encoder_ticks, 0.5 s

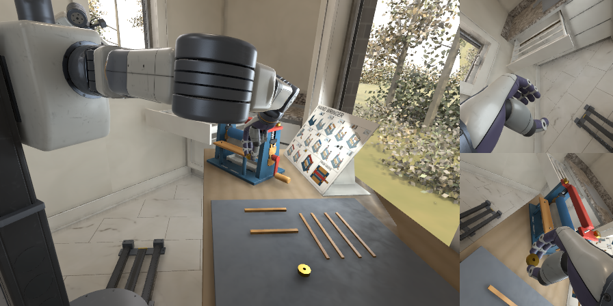R joints 85 112 -93 118 116 -56 -48, 341 -452 1001, -1 1 -100, 72 69 0, 18, tips 15 31 124, 24 65 125, 7 62 125, -10 43 56, -22 42 51. L joints 92 73 -56 119 77 -101 51, 471 350 1219, 0 0 -100, -98 -20 0, 42, tips 15 -18 125, 21 -75 125, 4 -76 125, -12 -76 122, -27 -78 109. Torso joints 729. Base. Camera -301 -707 1258, 83 43 -35, 47 -88 4
3020,3326,990,3386,3364,1413,1501,18,15,31,124,24,65,125,7,62,125,-10,43,56,-22,42,51,3095,2878,1417,3404,2924,903,2631,42,15,-18,125,21,-75,125,4,-76,125,-12,-76,122,-27,-78,109,729,0,0,2048

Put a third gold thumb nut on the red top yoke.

3006,3187,1090,3468,3056,1457,2111,3,16,44,120,22,57,123,7,56,123,-10,43,56,-22,42,51,3093,2879,1416,3405,2924,905,2631,42,16,-18,124,21,-75,126,4,-76,125,-12,-76,122,-27,-78,109,730,0,0,2048
